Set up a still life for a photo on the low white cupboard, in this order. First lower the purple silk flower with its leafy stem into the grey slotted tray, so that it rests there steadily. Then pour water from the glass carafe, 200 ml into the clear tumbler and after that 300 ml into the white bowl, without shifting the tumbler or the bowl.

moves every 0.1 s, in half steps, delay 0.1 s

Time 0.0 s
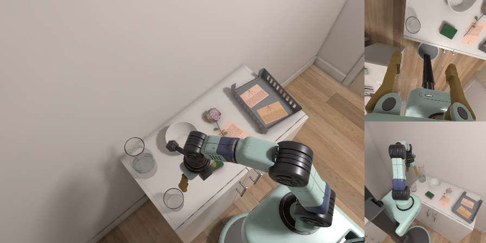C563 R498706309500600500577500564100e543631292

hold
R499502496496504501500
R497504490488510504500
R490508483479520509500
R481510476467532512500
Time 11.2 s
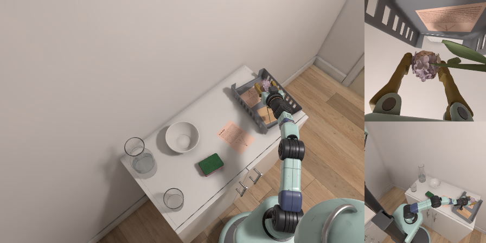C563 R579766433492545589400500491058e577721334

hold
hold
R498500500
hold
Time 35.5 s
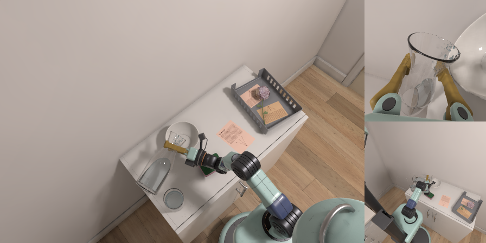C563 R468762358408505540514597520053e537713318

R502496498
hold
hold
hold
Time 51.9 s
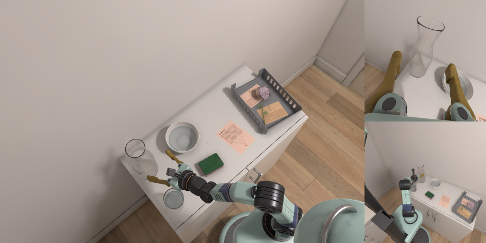C563 R462743331423537552556500583100e545689289

hold
hold
hold
hold
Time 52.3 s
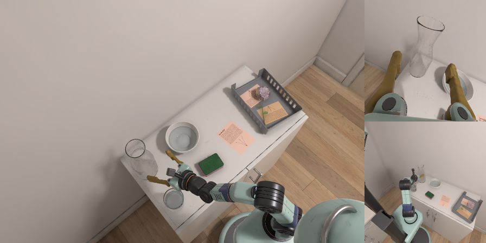C563 R462743331423537552556500583100e545689289

hold
hold
hold
hold
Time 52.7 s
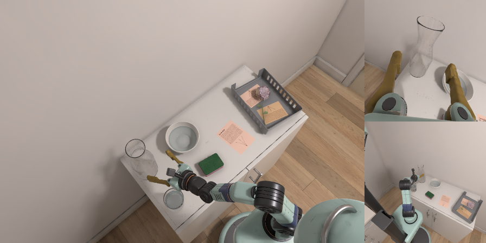C563 R462743331423537552556500583100e545689289

hold
hold
hold
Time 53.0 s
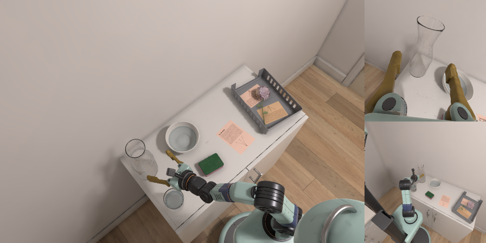C563 R462743331423537552556500583100e545689289

hold
hold
hold
hold
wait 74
done
